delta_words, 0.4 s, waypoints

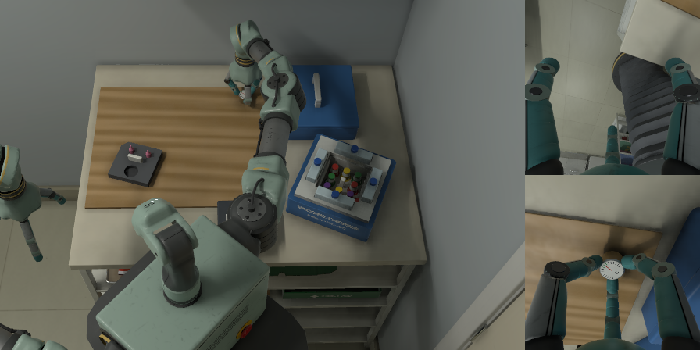R 1 1495 1233, 0 100 0, 94 0 -35, 30, tips 0 -24 146, 19 11 146, -19 11 146. L -464 1277 671, 0 100 0, 65 0 76, 142, tips 0 82 147, 71 -41 147, -71 -41 147. Base. Camera 2362, 3 84 54, 100 -4 0

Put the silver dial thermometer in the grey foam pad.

R left 101 up 33 near 91 ccw 25 close 15t500514494i482490491m519488490 L right 0 tipaway 0 B500500500
